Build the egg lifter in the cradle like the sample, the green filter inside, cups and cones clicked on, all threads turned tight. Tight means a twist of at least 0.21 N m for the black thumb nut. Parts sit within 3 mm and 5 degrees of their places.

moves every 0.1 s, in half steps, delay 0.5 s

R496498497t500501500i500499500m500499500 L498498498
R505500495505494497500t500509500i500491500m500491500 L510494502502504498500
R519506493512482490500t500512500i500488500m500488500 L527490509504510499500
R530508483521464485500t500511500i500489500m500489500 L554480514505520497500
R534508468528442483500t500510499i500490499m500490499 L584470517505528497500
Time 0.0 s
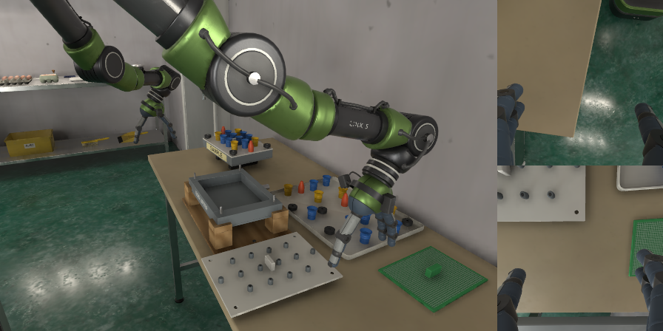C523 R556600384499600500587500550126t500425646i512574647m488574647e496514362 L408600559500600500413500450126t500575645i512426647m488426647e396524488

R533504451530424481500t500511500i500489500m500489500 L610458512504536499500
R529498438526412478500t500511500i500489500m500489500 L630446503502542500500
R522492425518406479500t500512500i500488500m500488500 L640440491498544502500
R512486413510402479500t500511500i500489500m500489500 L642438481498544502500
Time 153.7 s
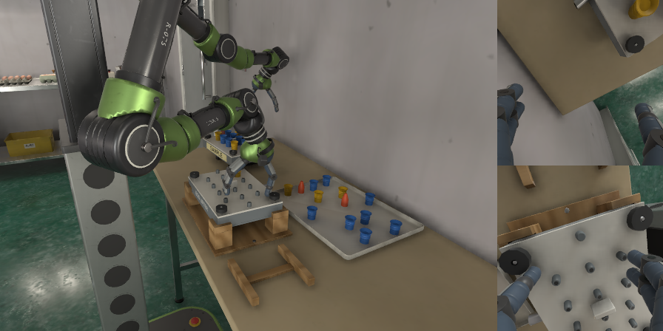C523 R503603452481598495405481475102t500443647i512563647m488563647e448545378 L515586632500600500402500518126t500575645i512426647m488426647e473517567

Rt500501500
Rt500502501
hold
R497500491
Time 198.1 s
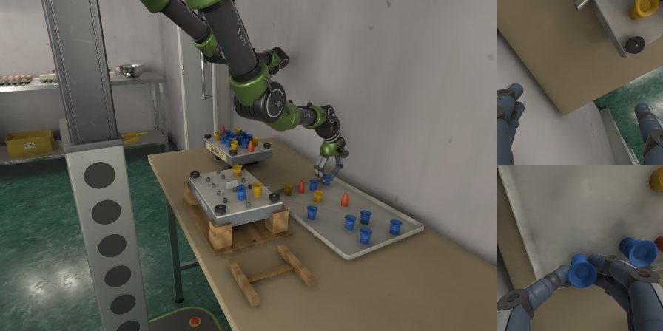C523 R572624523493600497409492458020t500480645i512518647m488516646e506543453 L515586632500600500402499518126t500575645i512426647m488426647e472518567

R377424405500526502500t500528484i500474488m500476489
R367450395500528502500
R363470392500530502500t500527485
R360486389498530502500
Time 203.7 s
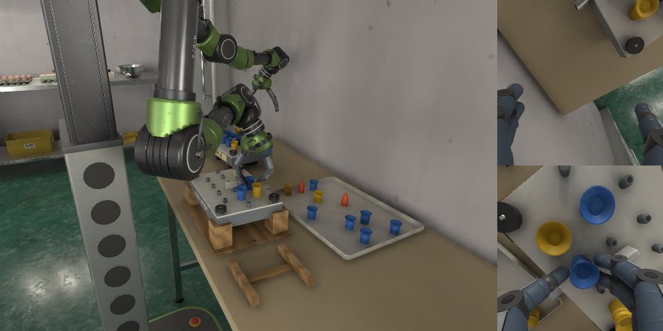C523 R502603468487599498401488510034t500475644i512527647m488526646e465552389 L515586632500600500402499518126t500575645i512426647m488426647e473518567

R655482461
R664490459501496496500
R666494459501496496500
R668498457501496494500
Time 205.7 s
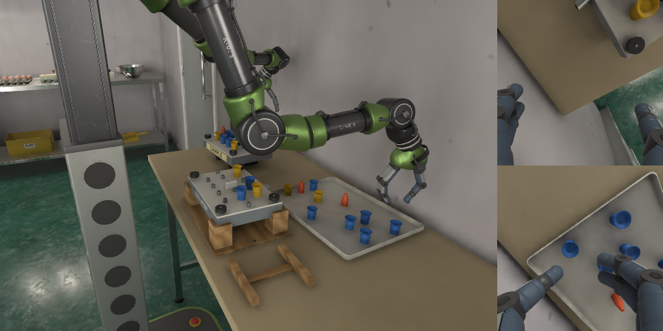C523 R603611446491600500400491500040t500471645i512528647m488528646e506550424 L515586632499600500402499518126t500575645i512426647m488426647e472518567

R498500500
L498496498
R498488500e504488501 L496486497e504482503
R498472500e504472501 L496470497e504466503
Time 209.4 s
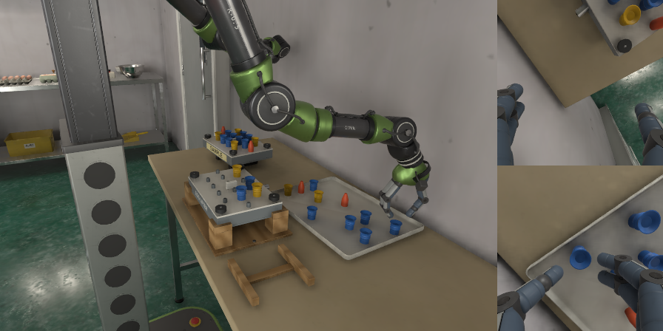C523 R604616446492600500400492500040t500471645i512528647m488528646e509538425 L515575632500600500402499518126t500575645i512426647m488426647e472506567

R498546500
R496534499
R498518500
hold
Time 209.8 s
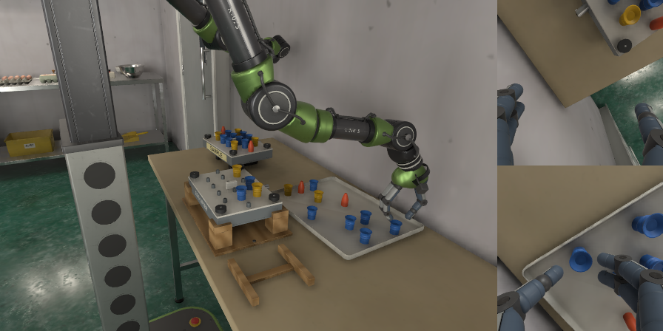C523 R604620446492600500401492494040t500471645i512528647m488528646e510537425 L515575632499600500402499518126t500575645i512426647m488426647e472506567

hold
hold
Rt500504500i500496500m500497500
Ri500495500m500496500
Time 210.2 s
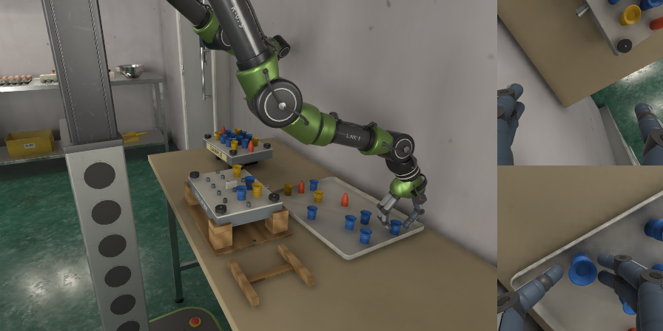C523 R604626446492600499401492492040t500471645i512528647m488528646e513536426 L515575632499600500402499518126t500575645i512426647m488426647e472506567

Rt500504500i500495500
Rt500504500i500495500m500496500
Rt500504500i500495500m500496500
Rt500504500i500495500m500496500
Rt500504500i500495500m500496500
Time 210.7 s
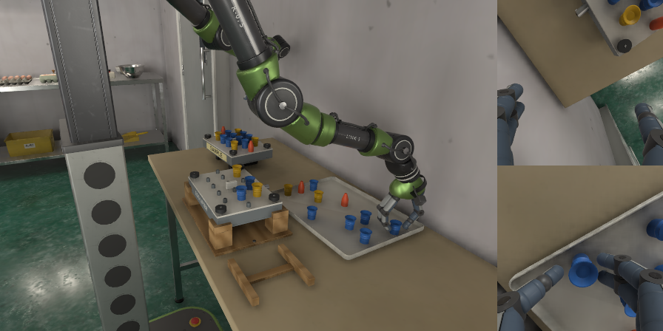C523 R604627446492600499401492492035t500474645i512526647m488526646e513536426 L515575632499600500402499518126t500575645i512426647m488426647e472506567

Rt500504500i500495500m500496500
Rt500504500i500495500m500496500
R498494500502502500500t500499500i500499500m500496500
R498474498502504500500t500499500m500496500
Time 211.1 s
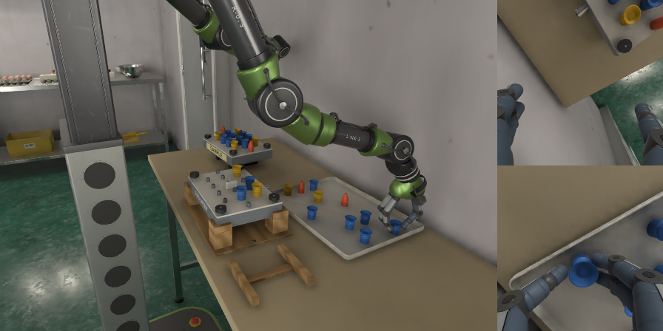C523 R604627446492600499401492492025t500478645i512520647m488522646e513536426 L515575632499600500402499518126t500575645i512426647m488426647e472506567

R496446497500506500500m500496500
R490404498500510500500m500496500
R477370502500512500500t500505498i500495498m500497499
R448354507500512500500t500518492i500486494m500488495
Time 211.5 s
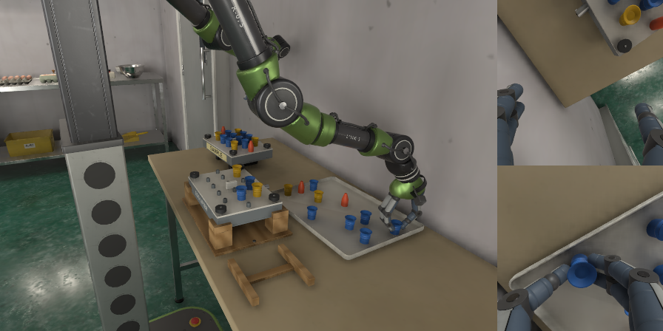C523 R604626446492600500401492492019t500481645i512517647m488517646e513536426 L515575632499600500402499518126t500575645i512426647m488426647e472506567

R417356511t500529485i500477490m500480490
R379382517500500500500t500531483i500475488m500477488
R352414522500492500500t500529485
R331450526500484502500m500477489
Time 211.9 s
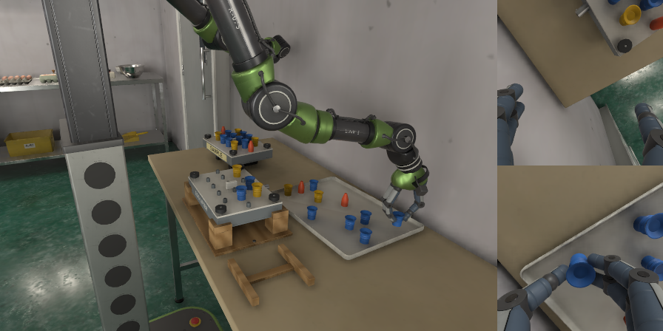C523 R603614446492600500400492497019t500480645i512517647m488515647e507538424 L515575632499600500402499518126t500575645i512426647m488426647e472506567

R320474526500476502500
R316490528500470502500t500528486
R316498528500464502500
R316500528500456502500
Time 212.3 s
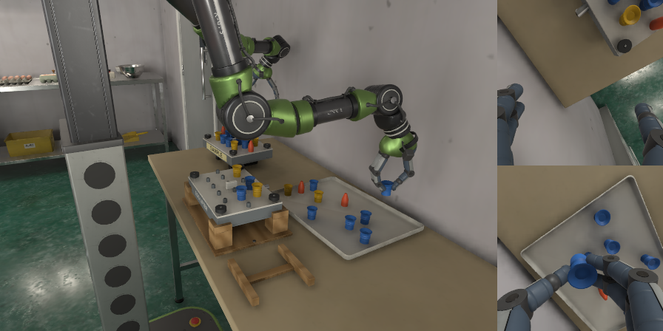C523 R584593449493600500400493498014t500484643i512515646m488514646e491543421 L515575632499600500402499518126t500575645i512426647m488426647e472506567

R316502528502450502500
R316502528502442502500
R314502527502436502500
R314502527500430502500
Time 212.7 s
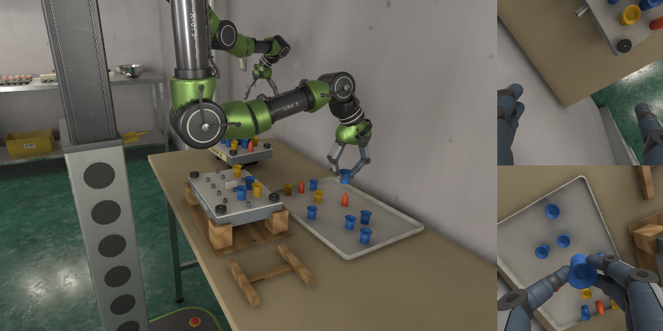C523 R554591454493600498402493481014t500484643i512515646m488514646e467545413 L515575632499600500402499518126t500575645i512426647m488426647e473506567

R316504528500426502500
R323510525502426502500
R337520523502428502500
R377538516502444502500
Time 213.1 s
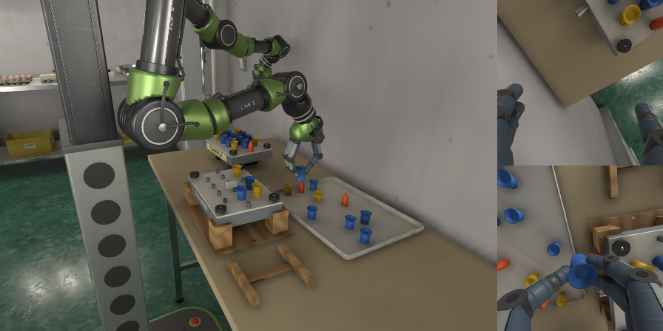C523 R525591458494600496413493451014t500484643i512515646m488514646e450540396 L515575632500600500402499518126t500575645i512426647m488426647e473506567

R421550510502460502500
R459542505502478502500
hold
R490510500t500522490i500479491m500480491
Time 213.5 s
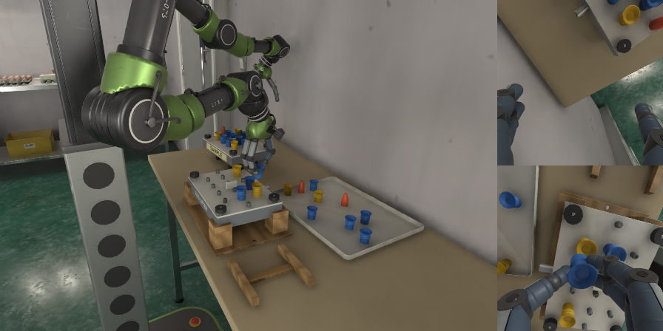C523 R498592463496600494439493421014t500484643i512515646m488514646e454533374 L515574632500600500402499518126t500575645i512426647m488426647e473506567

R494504499500498500500t500518493i500482493m500483493
hold
R498500498t500519492
R499504496499500504500t500524489i500479491m500480491
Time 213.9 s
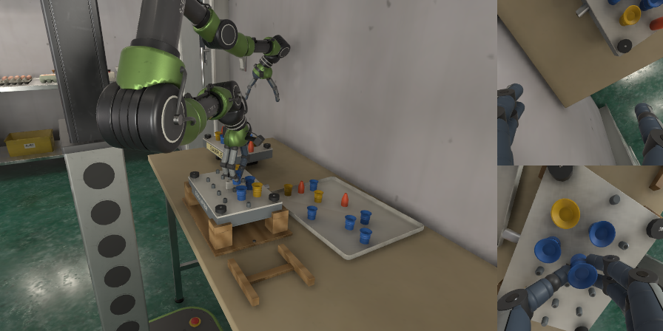C523 R491598463496600493449493414014t500484643i512515646m488514646e461531369 L515575632499600500402499518126t500575645i512426647m488426647e473506567

R499510496499500508500t500525488i500478490m500479490
R499516496498500510500
R498518498499500508500t500525488 L496498497
R498520498
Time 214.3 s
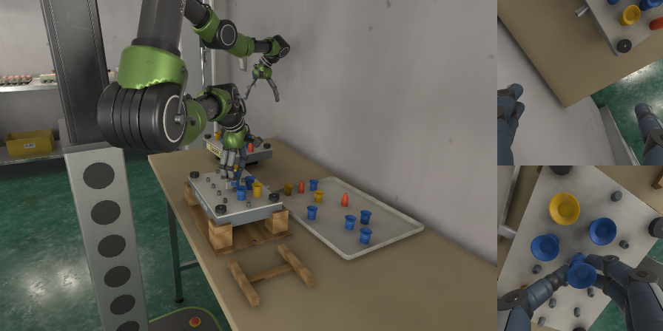C523 R490598463496600493450492414015t500483644i512515646m488514646e461531369 L515575632500600500402499518126t500575645i512426647m488426647e473506567

R498522500
R498522500
R498526500t500526487i500476489m500477489
R498528500t500529484i500473487m500474486
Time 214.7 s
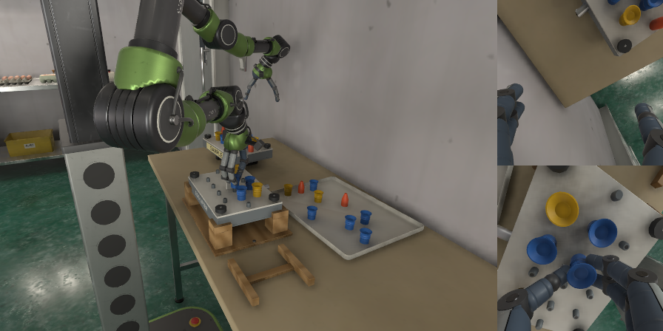C523 R490601463492599492450489414014t500483644i512515646m488514646e459532371 L515575632500600500402499518126t500575645i512426647m488426647e473506567

R498534500t500533480i500471485m500473486
R498534500t500534479i500469484m500471485
hold
R496518497
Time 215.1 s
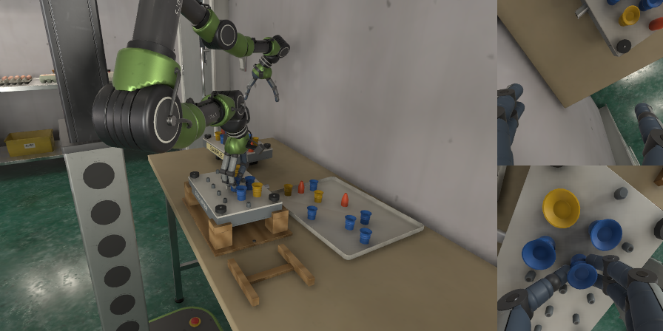C523 R490603463491599492450489414014t500484643i512515646m488514645e459532372 L515574631500600500402499518126t500575645i512426647m488426647e473506567

R496504497
R496496497
R496496497
hold
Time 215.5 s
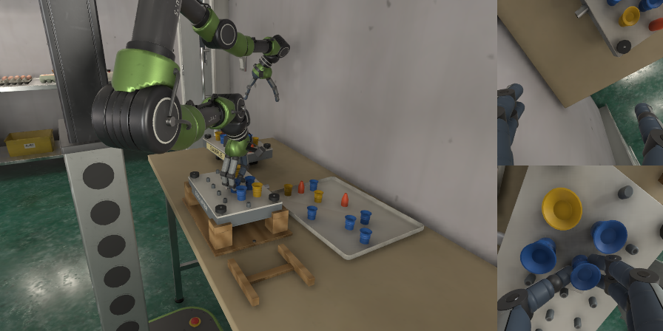C523 R491604463491599493450490414012t500487641i512517646m488516645e458532372 L515574631500600500402500518126t500575645i512426647m488426647e473506567

hold
hold
hold
R498502502492498499500
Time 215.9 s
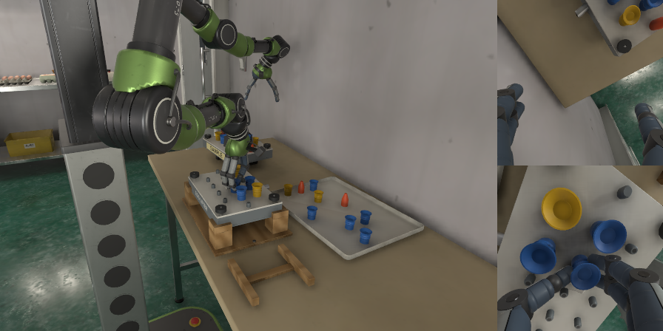C523 R491604463491599492450489414013t500486641i512517646m488515646e458533372 L515575632499600500402499518126t500575645i512426647m488426647e473506567

R497508504486498499500
R497512504
R496516501
R496508499
R496500499496498501500
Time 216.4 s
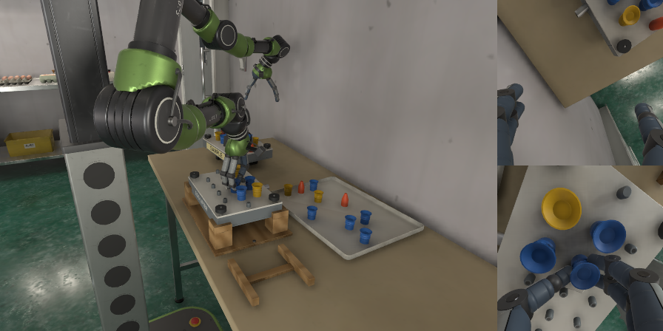C523 R491604463491599492450488414013t500486642i512517646m488515646e459533372 L515575632499600500402499518126t500575645i512426647m488426647e473506567

R496498499
hold
R496498499
hold
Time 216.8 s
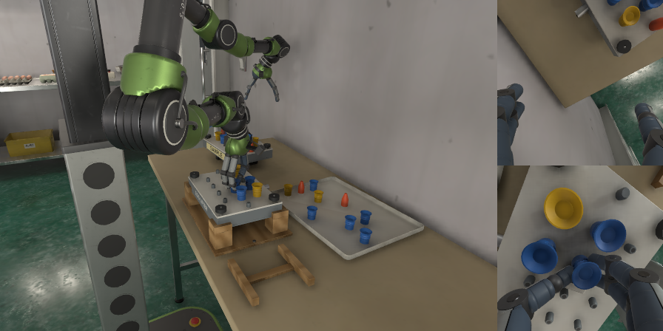C523 R491604464492599487450485415012t500488641i512518647m488516646e461534374 L515574631500600500402499518126t500575645i512426647m488426647e473506567

hold
R496500499498500500500t500516492i500482493m500483493
R496502499t500501500i500500501m500499500
Rt500499500i500501500m500501500
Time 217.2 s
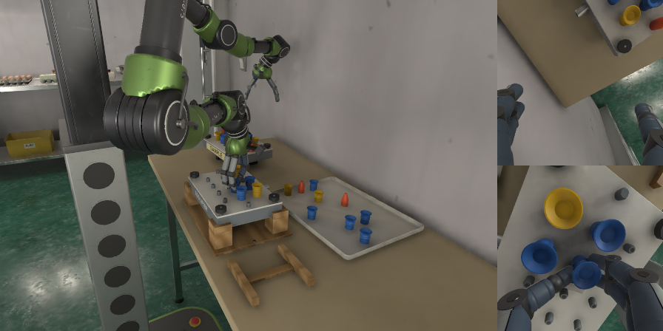C523 R491604464491599486450484415012t500487641i512518647m488516646e461534374 L515575632499600500402499518126t500575645i512426647m488426647e473506567

Rt500497500i500503500m500502500
Rt500496500i500503499m500503499
R496498501t500489502i500509499m500510499
R496476501t500483504m500511499
R500450502500500500500t500480505m500508500
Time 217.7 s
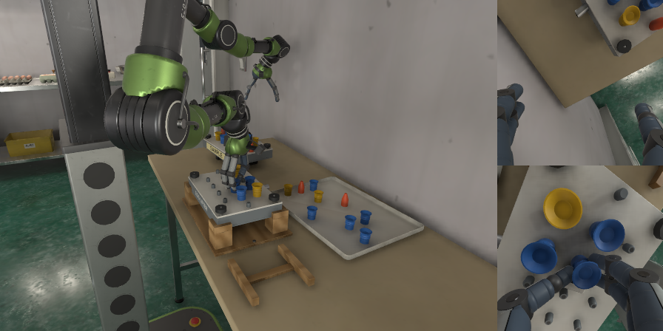C523 R491604463491599486450484415016t500486641i512520648m488518647e461534374 L515574632499600500402499518126t500575645i512426647m488426647e473506567

R524424500500510500500t500480505i500502500m500503501
R553414497500522500500t500489503
R599430494502540498500t500502500m500499500
R636454488503556496500t500507499
R663476485503566496500t500507499
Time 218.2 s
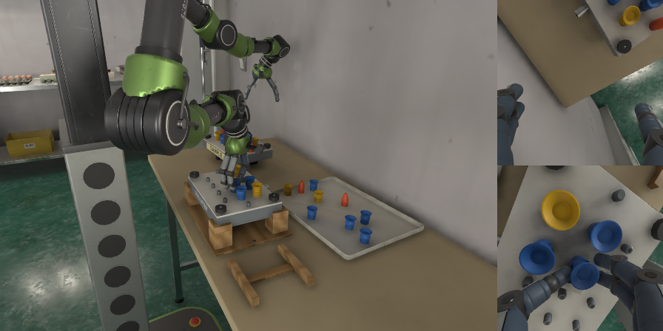C523 R490601463491599486450483415037t500474644i512528647m488528646e461534374 L515574631499600500402499518126t500575645i512426647m488426647e473506567

R674488485503572494500
R680494484501574494500t500502500
R680498484501574494500
R680502484501574494500
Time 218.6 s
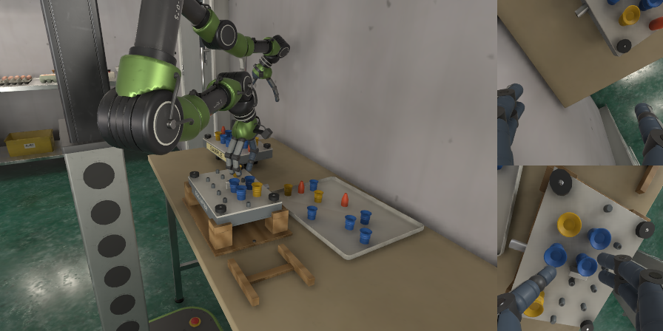C523 R500590464489599488439484423046t500465646i512528647m488528647e454536382 L515575632500600500402500518126t500575645i512426647m488426647e473506567

R678506483501574494500
R678518483499574494500
R675530485499574492500
R669552488499570492500
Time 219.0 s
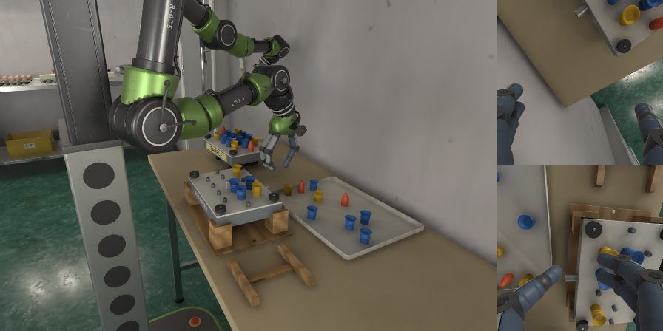C523 R532588462487599495411486457040t500471645i512528647m488528646e457542402 L515575632500600500402500518126t500575645i512426647m488426647e473506567

R656572490499564494500
R630598491497554493500
R599614494497542495500
R560610495499526496500
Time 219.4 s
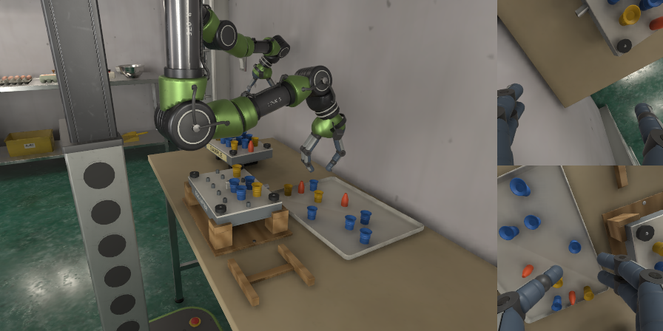C523 R560591460488599500401488496040t500471645i512528647m488528646e475545416 L515575632500600500402500518126t500575645i512426647m488426647e473506567

R531590497
R511558498
R502528500500502498500
hold
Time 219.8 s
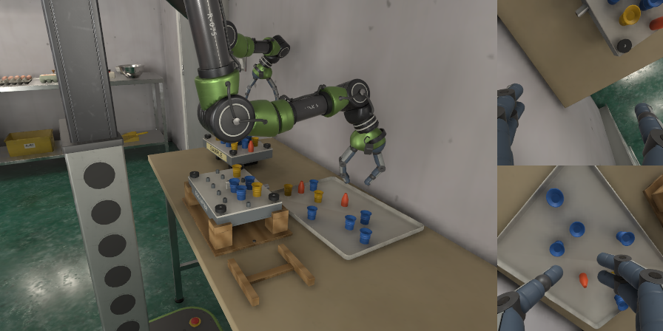C523 R581602459491600503404490526040t500471645i512528647m488528646e493543425 L515575632500600500402499518126t500575645i512426647m488426647e472507567

hold
hold
R498500498
hold
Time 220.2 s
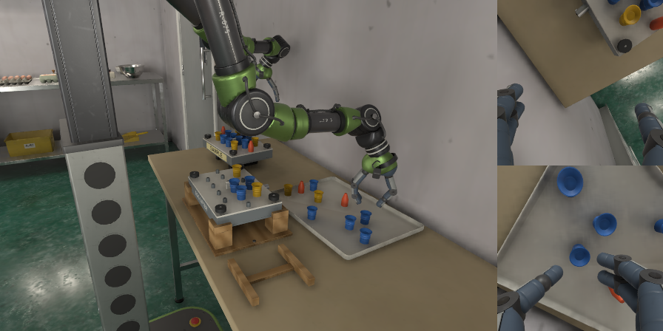C523 R587616459492600503406492534040t500471645i512528647m488528646e498541427 L515575632500600500402499518126t500575645i512426647m488426647e472507566

R496502497
R496518497
R496538497
R498552498
R498556498
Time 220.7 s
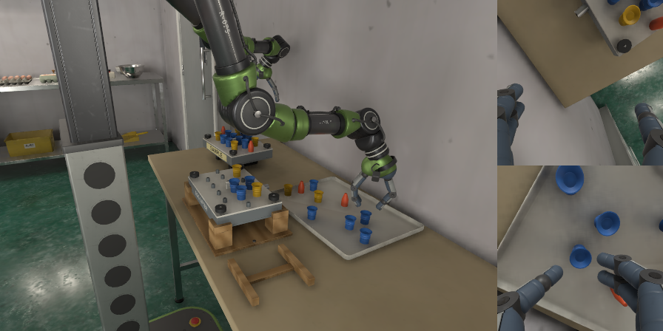C523 R587617459492600503406492534040t500471645i512528647m488528646e498541427 L515575632499600500402499518126t500575645i512426647m488426647e472507567

R498540500500500498500
hold
hold
hold
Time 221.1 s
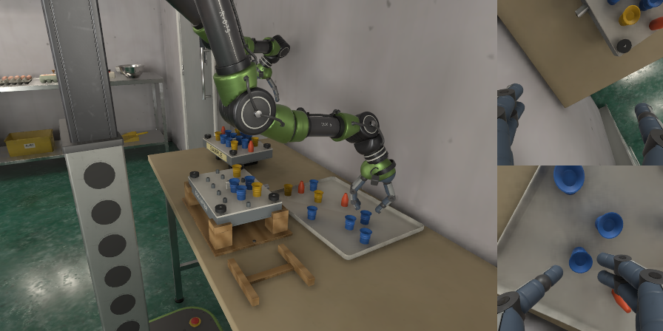C523 R587623459492600503406492534040t500471645i512528647m488528646e499541428 L515575632500600500402499518126t500575645i512426647m488426647e472507567

R498500498
hold
hold
R498498498500502500500t500505500i500495500m500495500
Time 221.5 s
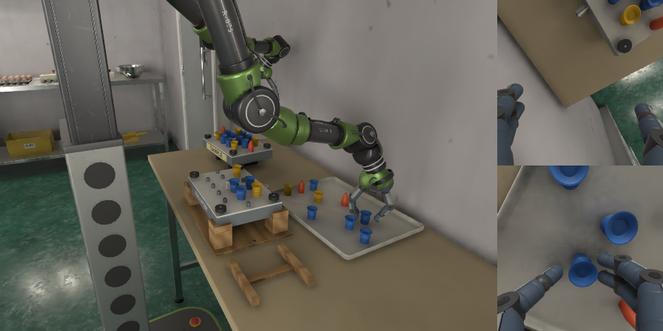C523 R587627459493600503406492534040t500471645i512528647m488528646e500540428 L515575632499600500402499518126t500575645i512426647m488426647e472507567

hold
Rt500505500i500495500
Rt500505500i500495500m500496500
Rt500505500i500495500m500496500
Rt500505500i500495500m500496500
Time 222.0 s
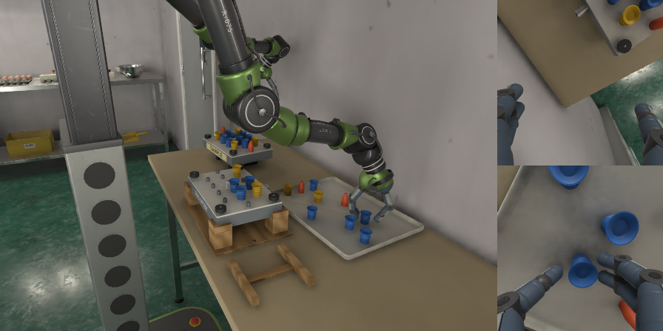C523 R587627459493600503406493534036t500473645i512526647m488526646e500540428 L515575632499600500402499518126t500575645i512426647m488426647e472507567

Rt500505500i500495500m500496500
Rt500505500i500495500m500496500
Rt500502500i500494500m500496500
R498496498t500499500i500499499m500495500
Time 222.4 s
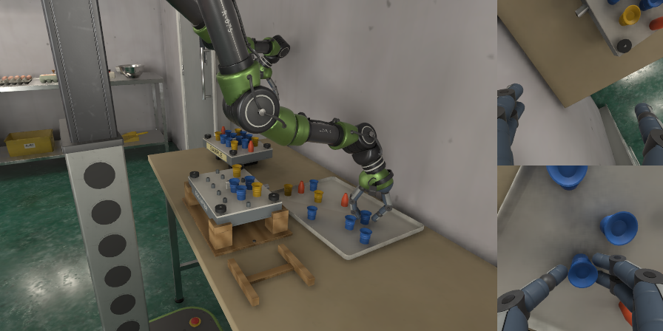C523 R587627459493600503407493535026t500478645i512521647m488522646e500540428 L515575632500600500402499518126t500575645i512426647m488426647e472507567

R498476498t500507498i500494498m500496499
R498448500t500520491i500485494m500488495
R492408501500496500500t500531483i500477490m500480491
R481376503500492500500t500532481i500474487m500477488
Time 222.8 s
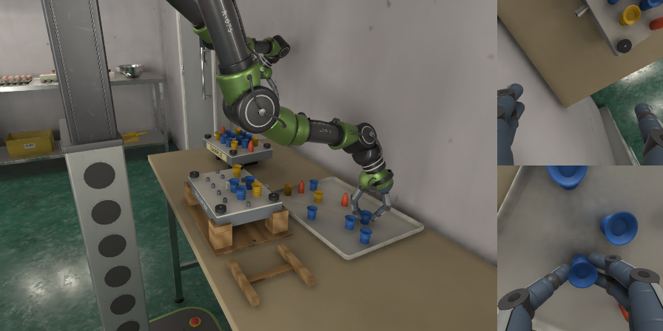C523 R587627459493600503407493535019t500482646i512518647m488518647e500540428 L515575632499600500402499518126t500575645i512426647m488426647e472507567

R453358510500482500500t500530483i500473487m500477489
R425358519500470500500t500528484
R389380527500456502500
R362410534500446502500m500477489
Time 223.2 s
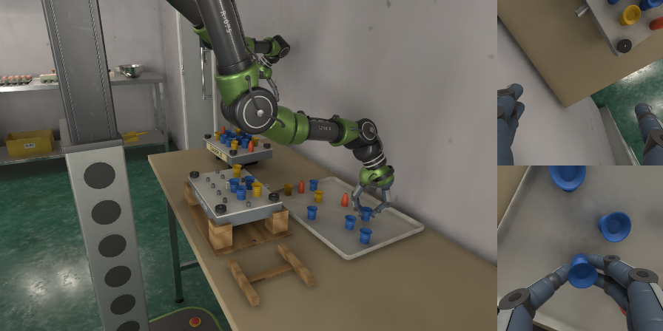C523 R587620459493600503406493535014t500485644i512517647m488516646e498541427 L515575632499600500402499518126t500575645i512426647m488426647e472507567

R341444538500438502500
R330470542500434502500
R325488544500430502500
R325496544500430502500
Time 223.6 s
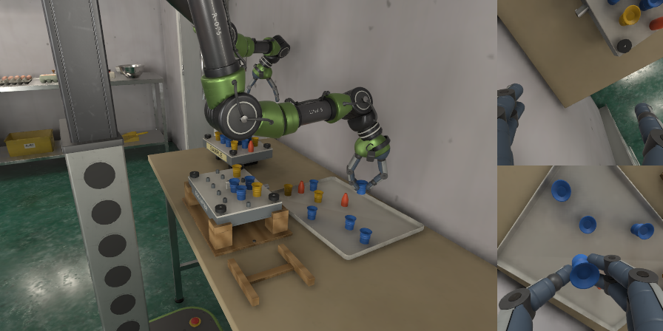C523 R575596462493600501402493517013t500486644i512517647m488515646e487544423 L515575632499600500402499518126t500575645i512426647m488426647e472507567

R325500544500430502500
R325502544502430502500
R323502543502430502500
R323502543502430502500
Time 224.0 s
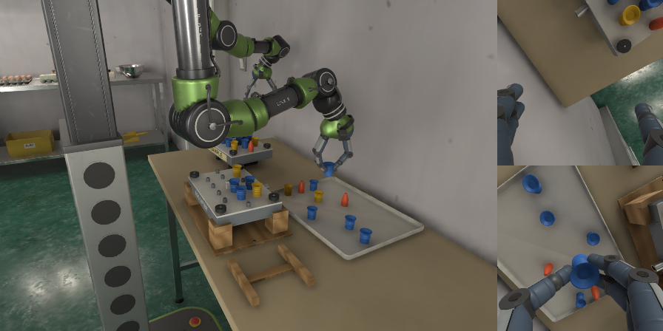C523 R551591468493600499401493486013t500486644i512517647m488515646e470545413 L515575632499600500402499518126t500575645i512426647m488426647e472506567

R323502543502430502500
R325502544502430502500
R332510541502432502500
R345522537500438502500
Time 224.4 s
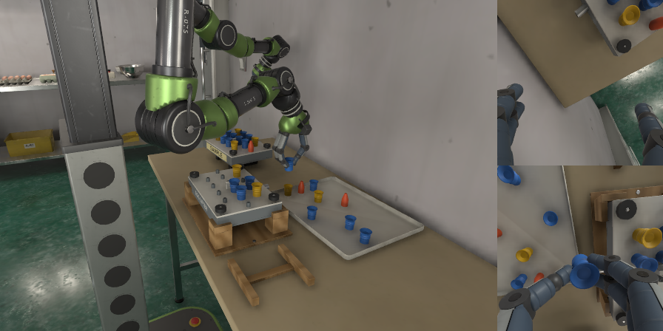C523 R520591476494600495416493446013t500486644i512517647m488515646e461542398 L515575632499600500402499518126t500575645i512426647m488426647e473506567

R384538526500454502500
R424548515500470502500t500527485
R462540507
R482524501
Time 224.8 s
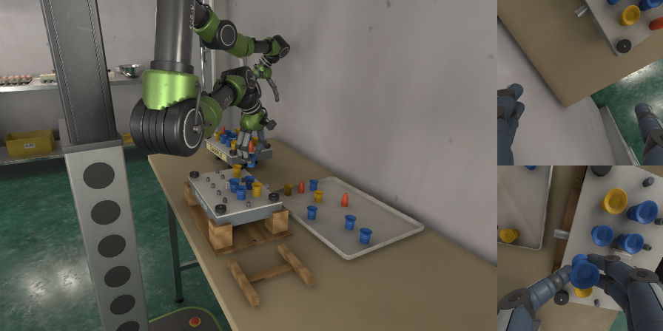C523 R496591482496600494439493421013t500486644i512517647m488515646e467540388 L515575632499600500402499518126t500575645i512426647m488426647e473506567

R492510499502498502500
R496504497
hold
hold
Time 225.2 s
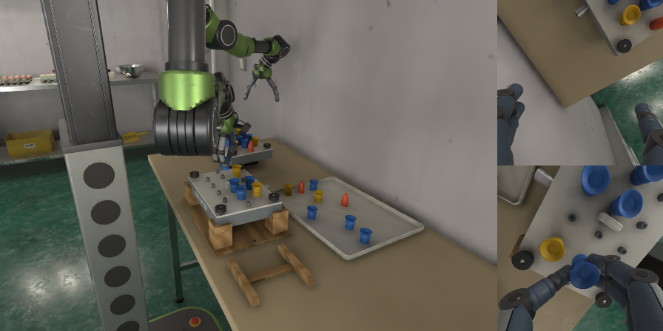C523 R481597486498600492457492410013t500486644i512517647m488515646e474541387 L515575632500600500402499518126t500575645i512426647m488426647e473506567

hold
R498506500495500503500t500531482i500469484m500473486
R498512502491500504500t500533480i500467482m500471484
R498518502491500504500t500534479i500466481m500470484
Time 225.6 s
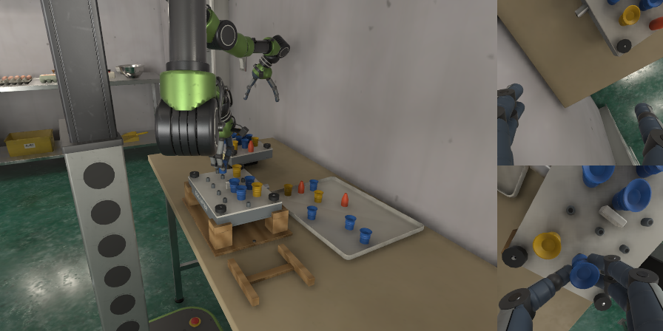C523 R480598486497600493458492410013t500486644i512517647m488515646e474540387 L515575632500600500402499518126t500575645i512426647m488426647e473506567

R500520500
R500522500
R500522500
R500522500
R500526500
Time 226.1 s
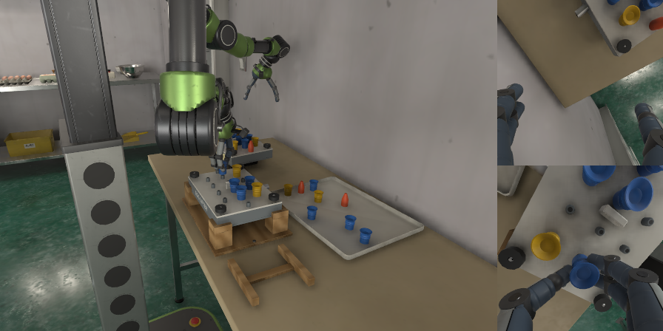C523 R480600486495599489458488410013t500486644i512516646m488515645e473541390 L515575632500600500402499518126t500575645i512426647m488426647e473506567

R500530500
R500534498t500535477i500468484m500471486
hold
R498522498
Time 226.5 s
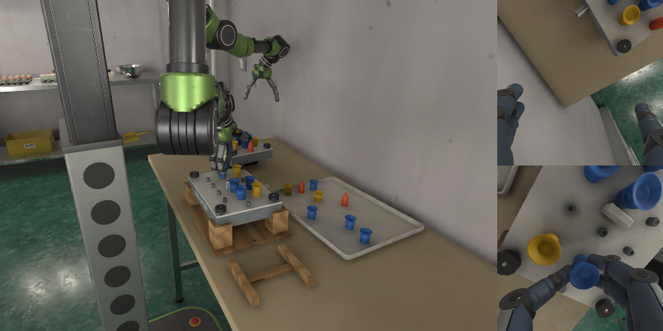C523 R480603486494599488458487410013t500486643i512516646m488515645e473541391 L515574632500600500402500518126t500575645i512426647m488426647e473506567

R498508498
R499494496
R499492496
hold
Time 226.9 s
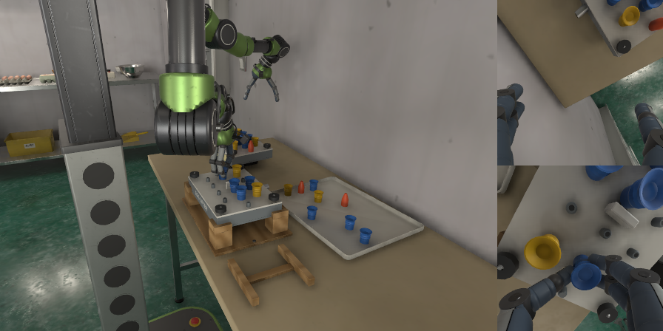C523 R480605487494599488458487410012t500488642i512518646m488516645e473542391 L515574631500600500402500518126t500575645i512426647m488426647e473506567

R498494498
hold
hold
R498496498500502500500t500518491i500482493m500484493
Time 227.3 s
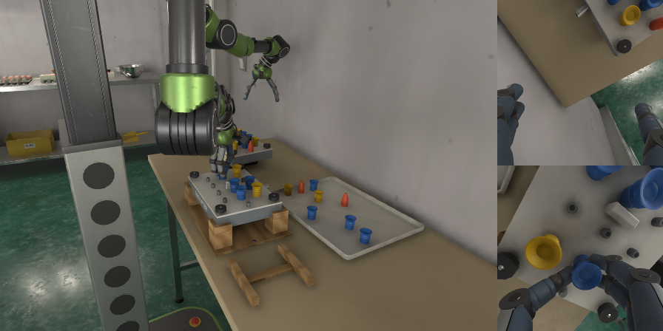C523 R480604486494599488458486410012t500488642i512518646m488516646e473542391 L515575632499600500402499518126t500575645i512426647m488426647e473506567

R498498498t500501500i500499500m500499500
R498500500t500499500i500501500m500501500
Rt500498500i500503500m500502500
Rt500497499i500503499m500503499
